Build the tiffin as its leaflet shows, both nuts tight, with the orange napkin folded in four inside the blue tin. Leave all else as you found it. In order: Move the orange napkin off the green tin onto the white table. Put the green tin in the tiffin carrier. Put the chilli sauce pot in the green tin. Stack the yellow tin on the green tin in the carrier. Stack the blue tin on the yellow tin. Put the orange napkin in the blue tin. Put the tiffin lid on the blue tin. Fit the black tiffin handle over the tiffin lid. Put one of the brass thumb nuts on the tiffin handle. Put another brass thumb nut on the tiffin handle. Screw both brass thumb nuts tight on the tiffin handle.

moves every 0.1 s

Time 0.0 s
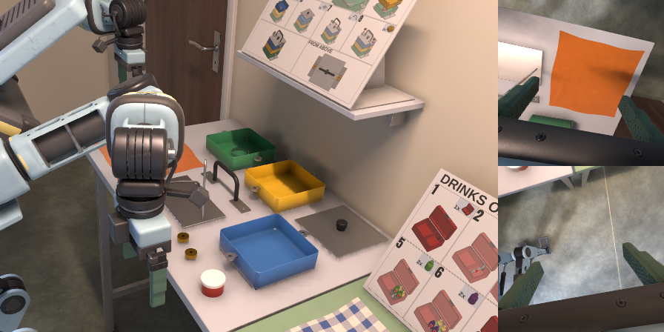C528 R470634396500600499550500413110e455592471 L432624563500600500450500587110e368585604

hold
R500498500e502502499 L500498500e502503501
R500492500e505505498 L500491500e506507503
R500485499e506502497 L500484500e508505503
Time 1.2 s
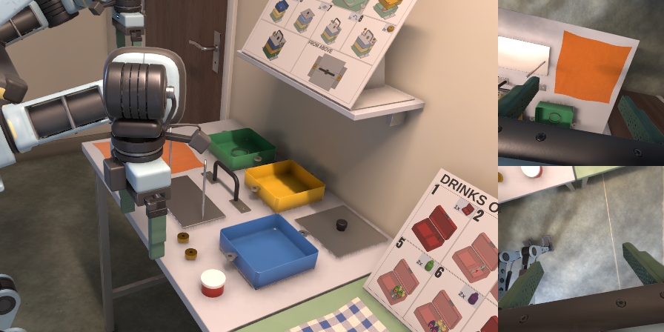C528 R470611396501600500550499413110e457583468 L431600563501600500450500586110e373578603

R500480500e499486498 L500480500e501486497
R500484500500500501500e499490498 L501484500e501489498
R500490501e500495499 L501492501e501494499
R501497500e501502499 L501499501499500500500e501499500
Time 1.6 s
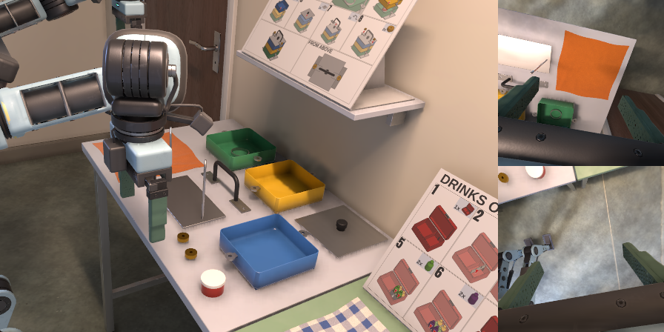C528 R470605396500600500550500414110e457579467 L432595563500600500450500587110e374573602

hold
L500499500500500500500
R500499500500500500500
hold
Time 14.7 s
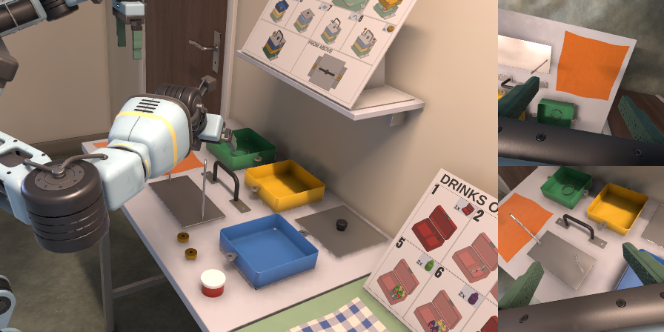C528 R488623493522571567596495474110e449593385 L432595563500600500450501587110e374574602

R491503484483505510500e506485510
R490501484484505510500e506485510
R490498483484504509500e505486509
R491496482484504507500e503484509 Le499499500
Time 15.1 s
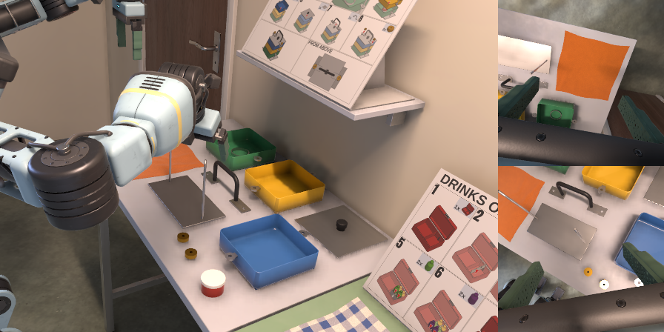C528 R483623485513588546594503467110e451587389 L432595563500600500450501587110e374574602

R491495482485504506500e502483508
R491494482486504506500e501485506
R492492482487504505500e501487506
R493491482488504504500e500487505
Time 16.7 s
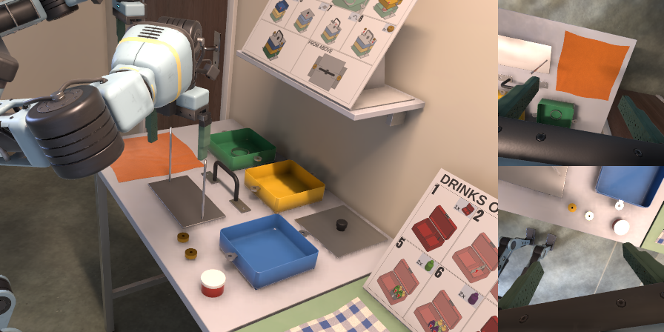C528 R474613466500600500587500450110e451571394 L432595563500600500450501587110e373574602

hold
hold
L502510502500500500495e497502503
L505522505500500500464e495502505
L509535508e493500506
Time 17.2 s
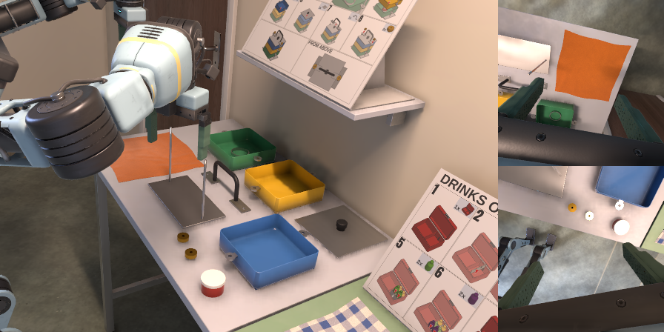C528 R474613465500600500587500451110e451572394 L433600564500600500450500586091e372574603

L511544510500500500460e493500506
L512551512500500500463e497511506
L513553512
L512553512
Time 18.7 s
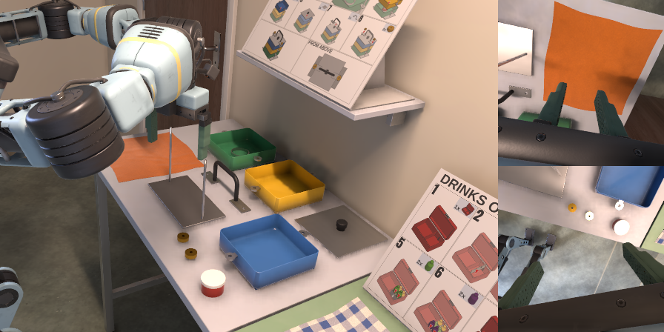C528 R474613466500600500587500450110e451572394 L442638572500600500450500586040e373588606

hold
hold
hold
B502502501
B510508502
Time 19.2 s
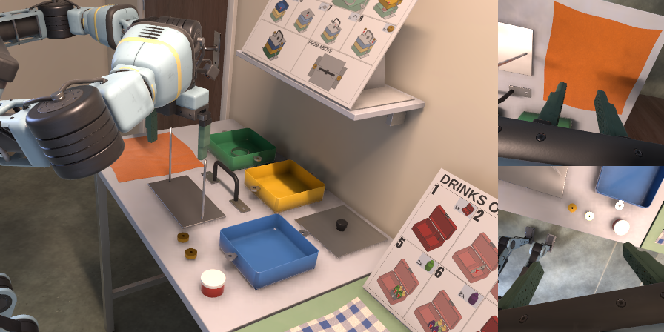C528 R474613466500600500587500451110e451572394 L442637572500600500450500586040e373588607

B520516505
B528524507
B534529508
B536530509
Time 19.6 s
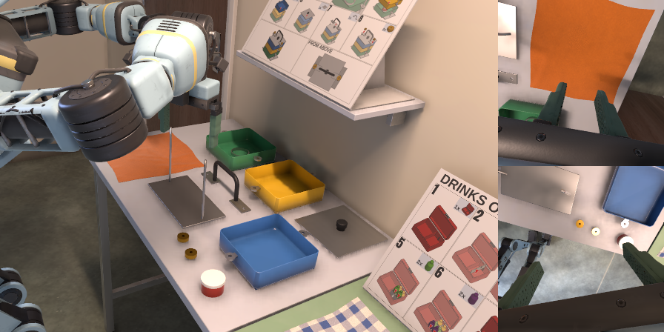C528 R479613482500600500588500452110e457572410 L445638588500600500448500585040e375588621

L500500500 B533528509
B528523507
B519516504
R499500498500500500500 B509508502
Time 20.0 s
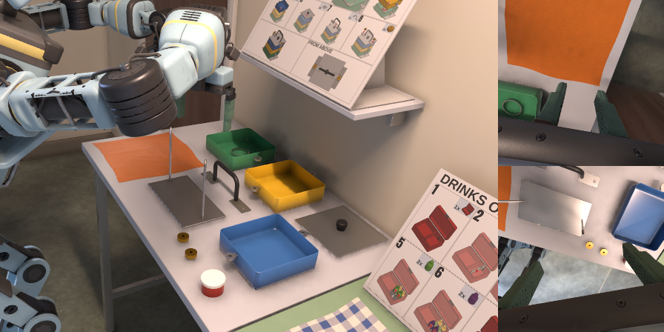C528 R485613501500600500589500454110e464571428 L449638607500600499446501584040e377588637

hold
hold
R500500498
hold
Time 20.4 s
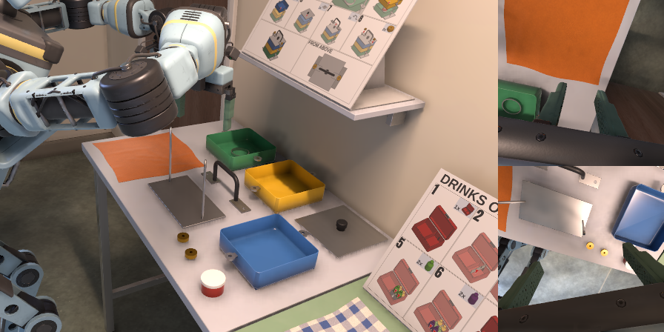C528 R485613501500600500589500454110e464571428 L448637606500600500446500584040e377588637

hold
hold
hold
hold
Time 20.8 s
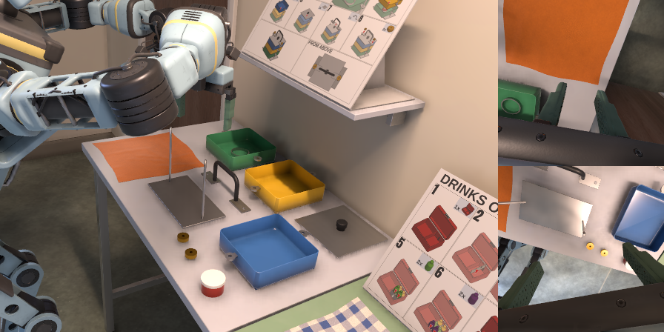C528 R485613501500600500589500454110e464571428 L448638606500600500446500584040e377588637

hold
R492507508500502500500 L505510497
R482514517500504500488 L511522494500501500500
R472522527500506500500 L518535490
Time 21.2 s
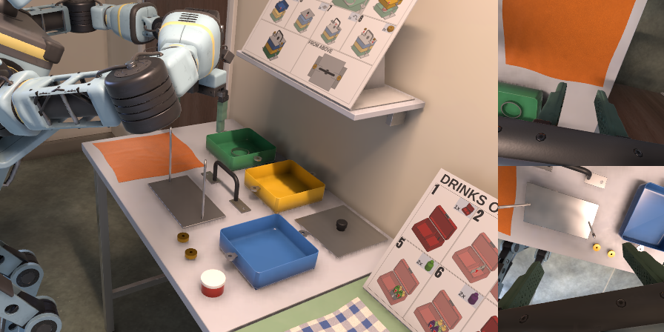C528 R480617506501600500587500451102e465571431 L452644605500600500447500585040e380590636

R464528534500508500473e509495526 L523544488500501500500
R459532537500509501500e510494534 L525548487500502500500
R458532538500510501482e511497540 L523545488
R458532539501510500500e510499546 L518535490501501500500
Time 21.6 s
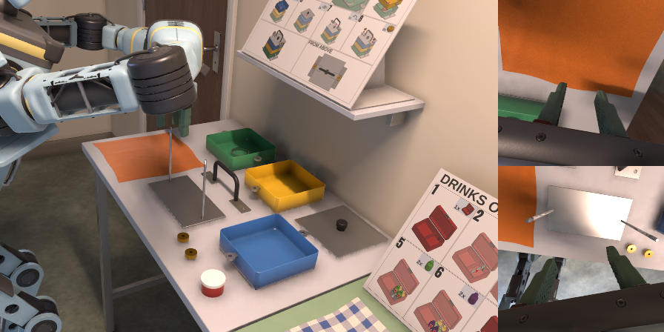C528 R463630523500600499579499439066e470570445 L461664599499600500449500586040e389600627

R457533540501510500482e507497552 L512524493
R457533539501510501500 L507511497500501499500
R457533539500509501487
R457532540500509501500
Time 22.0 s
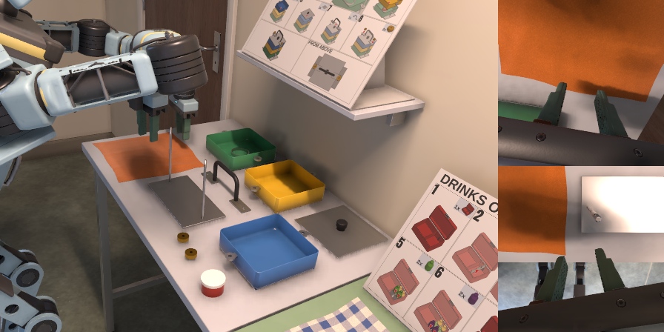C528 R445645541500600499570499428040e473570469 L464668597500600500450500586040e392603623

R457532539501510500500e492509562 L500500500
R458532539501510500500e487510561
R458532539501510500500e483515560
R460531538501509501500e480519555 Le500498500
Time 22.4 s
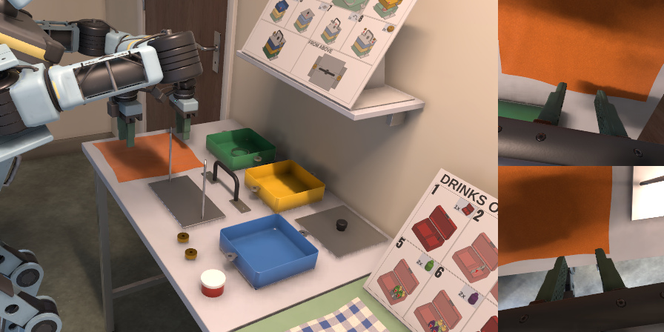C528 R427659558500600499558499419040e469575497 L464668597500600500450500586040e391603623

R463529535501508501500
R471522527501507500500
R480515518500505500500
R491508510
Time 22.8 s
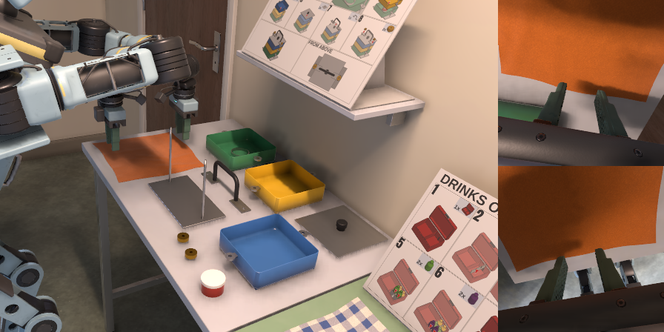C528 R417668569500600499550499414040e462583514 L464668597500600500450500586040e391603623

L500500500
hold
R500499500
hold
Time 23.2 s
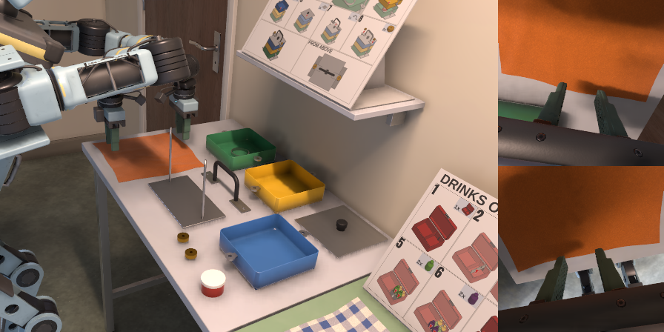C528 R417668570500600500550500414040e461584514 L464668597500600500450500586040e391603623

hold
hold
L500501500
hold
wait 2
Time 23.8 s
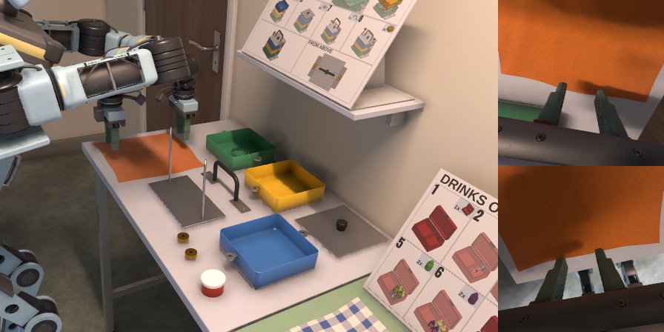C528 R417668570500600500551500414040e461583514 L464668597500600500450500586040e391603623

R501513500 L501512499
R503524499 L501523498
R503526499e499513503 L501525498
R502520500 L502519498
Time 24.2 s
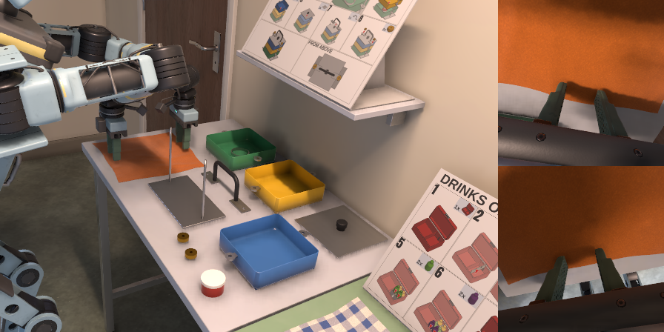C528 R418676569500600500551500414040e461588515 L464676597500600500449500586040e392607622

R500515500 L501514499
R500511499 L499512500
R500506500
hold
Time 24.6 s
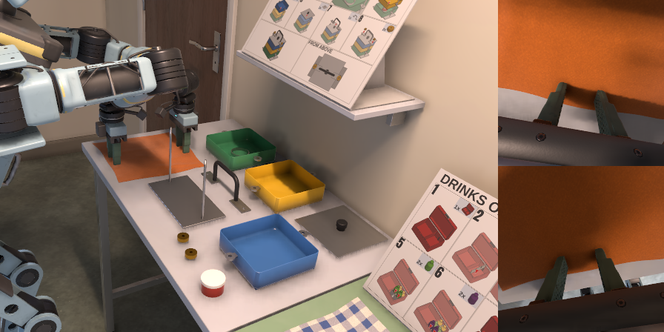C528 R418679569500600500551500414040e461590516 L464679596501600500449501586040e392609621

R500506500501501500500
hold
hold
R500504500500500501490 L500503500500500501490
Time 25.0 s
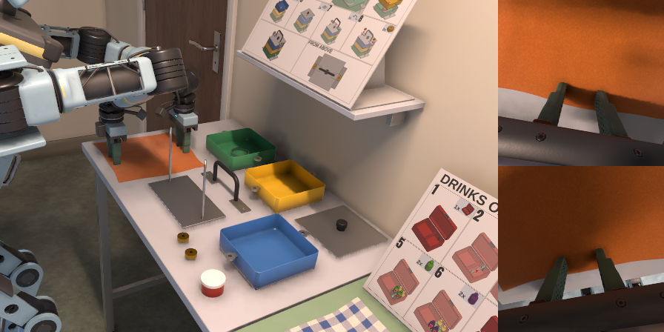C528 R418679569501600500550500413040e461590516 L464679596501600500449501586040e392609621

R500502500500500501490 L500502500500500501490
R501502500501500500490 L499501501501500500490
L499501501501500500490
L500501501500500501490
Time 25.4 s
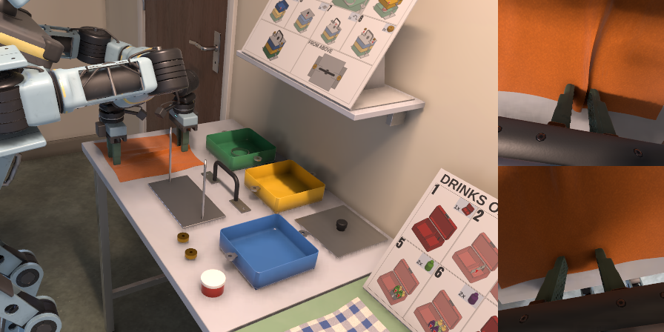C528 R418679569500600500550500414040e461590516 L464679596500600500450500586019e392609621

L500501501500500501490
R500502500500500500490 L500501500500500500491
R500502500500500500490 L500501500500500500495
R500502500500500500490 L499501501500500500495
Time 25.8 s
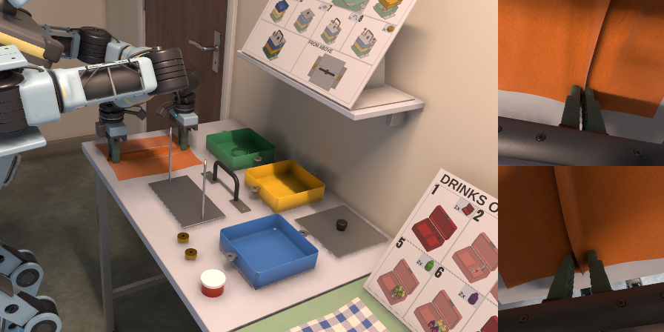C528 R418679569501600500550500414015e461590516 L464679596500600500450500586005e392609620

R500502500500500501490
R500502500500500501492
R500502499500500500495
hold
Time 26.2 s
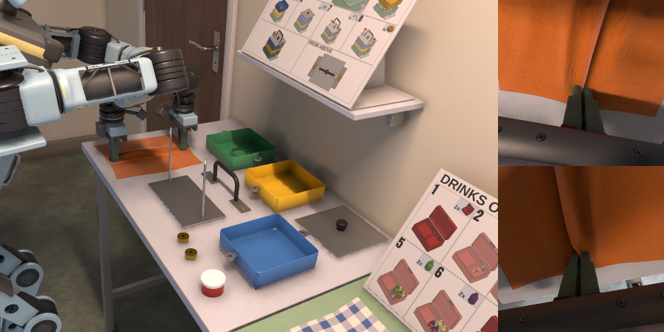C528 R418679569500600500550500414002e461590516 L464679596500600500450500586002e392609621

hold
R500491499 L501490500
R501479497 L502479499
R506469491e508478486 L506469492
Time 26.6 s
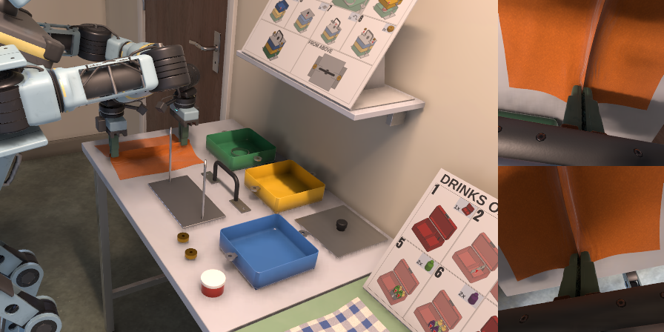C528 R418673568500600500550500414002e462588515 L465673596500600500449500586002e392606621

R510466484e511473479 L509466483
R514464479 L514463478
R515463477 L515462477
R515463477 L515463477
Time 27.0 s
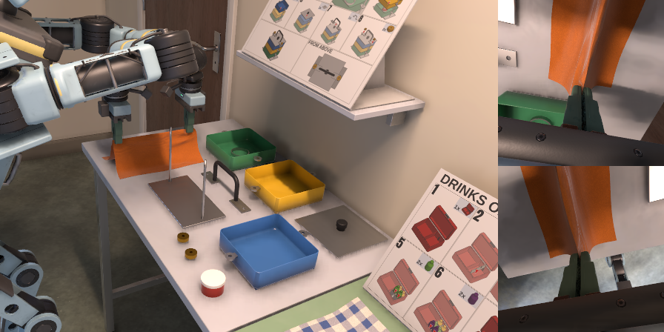C528 R424657559500600500550500414002e466577504 L470657586500600500450500586002e397599615

R514464478 L514464478
R510473483 L511473482
R506486490 L506485489
R500504502e499499502 L499504502
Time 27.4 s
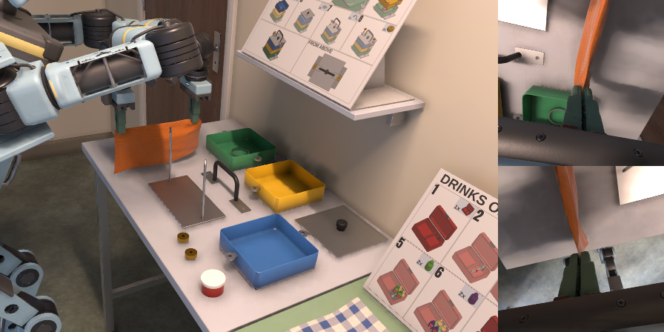C528 R427648553500600501550500414002e469570493 L474647580500600500450500586002e401593607

R493518512e495507517 L493519514
R488524519e493513525 L488525520
R486523522e490515529 L487522521
R486523521e490514527 L486522520
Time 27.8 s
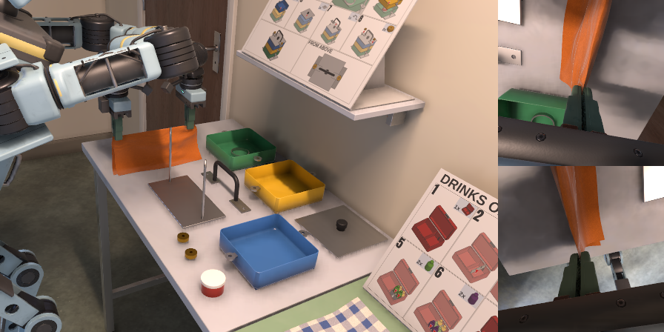C528 R422657561500600500550500414002e466575503 L469657588500600500450500586002e397597615

R486522521 L486523521
R486523521 L486524521
R487522521 L487522521
R486523521 L487523521
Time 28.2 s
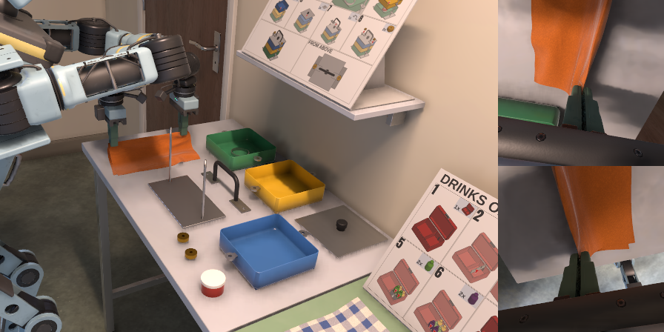C528 R417668571500600500550500414002e461582514 L464667598500600500450500586002e392602623

R487522521 L486522521
R486522521 L486522522
R487520520e484515519 L487521520
R492513513e489507512 L492513512
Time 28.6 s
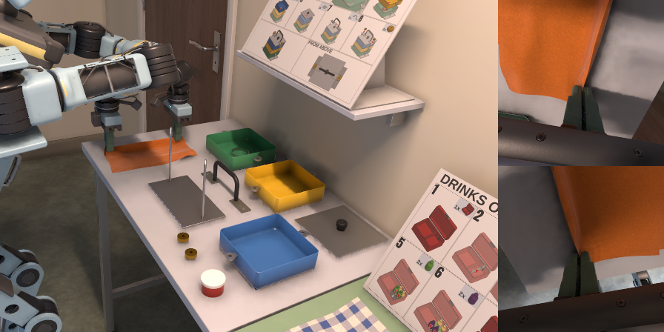C528 R412677580500600500550500414002e455590523 L458676607500600500450500586002e386607629

hold
hold
hold
L500501500
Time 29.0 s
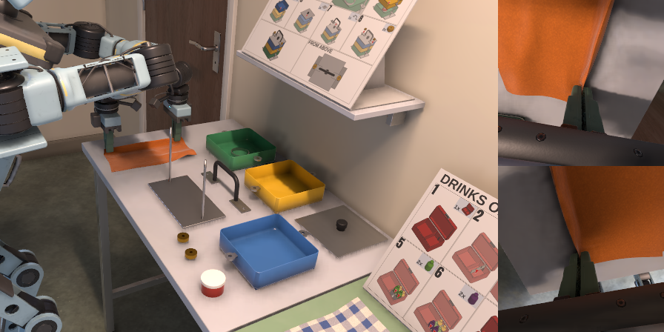C528 R412677580500600500550500414002e454590524 L458676607500600500450500586002e385608630

hold
L500501500
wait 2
R500500500500500500528 L500500500500500500528
hold
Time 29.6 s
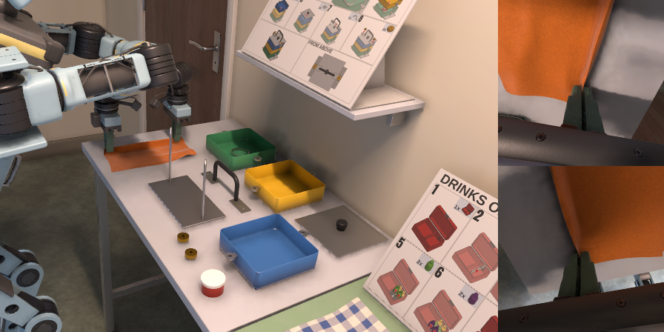C528 R411677580500600500550500414006e454590524 L458677607500600500450500586006e385608630

hold
hold
L500499500
L500489500
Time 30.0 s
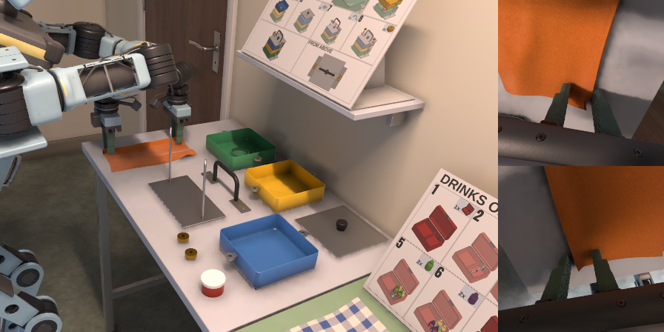C528 R411677580500600500550500414030e454590524 L458677607500600500450500586030e385608630

R500498500 L500478500
R500487500 L498471499500498501500
R501476499501500500496 L494470497499494501504
R506470495502496498500 L486475493498487502500
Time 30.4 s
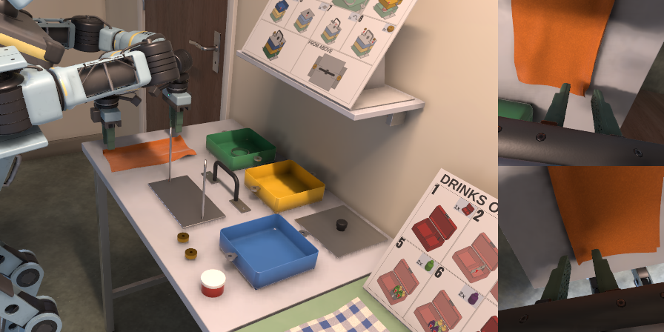C528 R412671580500600501550500414030e455587523 L457665606500600500446500584034e384602632

R513470490504491495500 L477484490497480504506
R529476483508482493500e519472471 L470487485496473504500
R544485479510474492500 L467488483495469504500
R553492481508470495500 L468490483494469504500
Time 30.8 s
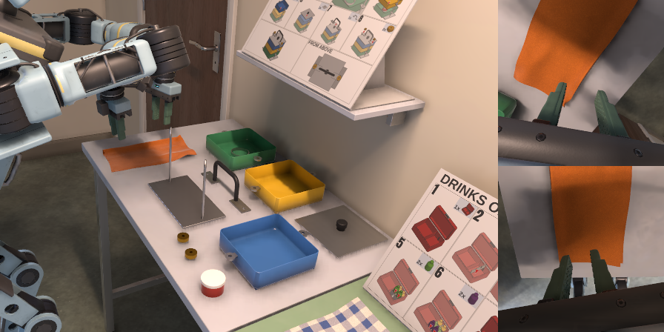C528 R423661573509599512571503429026e462577510 L445658601496600493419500558041e377599638

R557496487504469499500 L471493485494472503500
R557497494500470500500 L478494489495479502500
R553498500497472500500 L486496492496486502500
R552498503495473500500e507508486 L491497495497491501500
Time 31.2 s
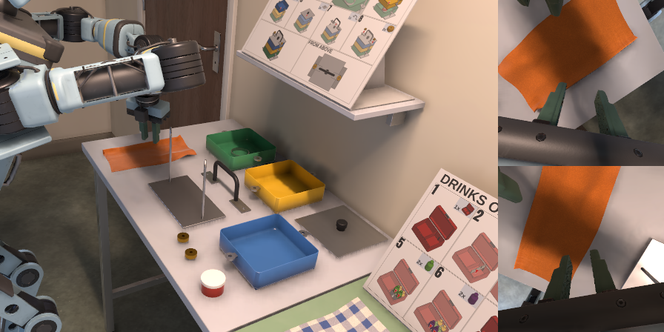C528 R447659568502599517594504467026e472579492 L435656596495599485404500529040e370600643

R555500503493472499500e504509494 L495499498e496497503
R558502504493471497500e503519500 L498500499500499500500
R561503505495469496500e502522503
R564506504495468496500e499518508
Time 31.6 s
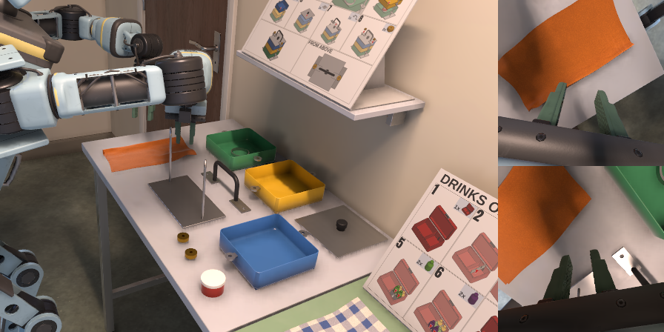C528 R472660569498600507600501509026e473586491 L433655596496599484403500525040e369599644

R562506504496470496500e496513514
R557504505497473497500
R544502506498479498500
R531503505498485498500 L500501500
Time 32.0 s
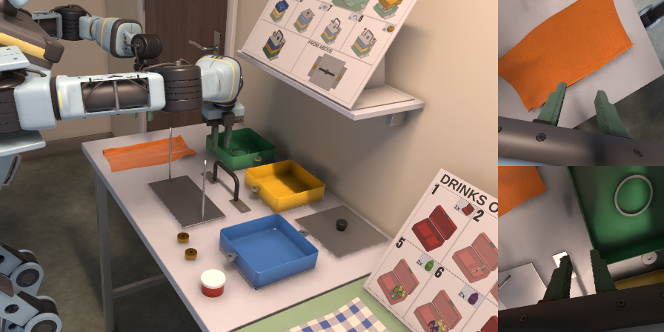C528 R496662569499600502589500546026e471592498 L433655596496599484403500525040e369599644

R517501503498492498500
R506500502499497499500
L500500500
hold
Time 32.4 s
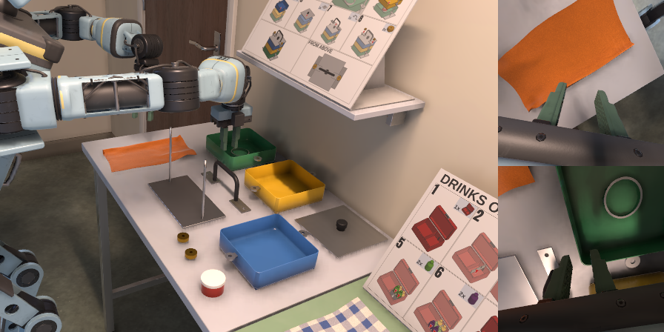C528 R501662570500600500585500553026e470594501 L433655596496599483403500525040e369599644

R500500500
hold
hold
L500499500
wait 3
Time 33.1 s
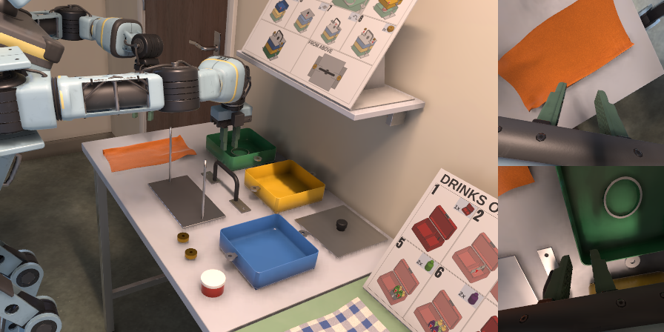C528 R501662570500600500585500553026e470594501 L433655596496599483403500525040e369599644

R500510498
R499521497
R500525498
R501522500
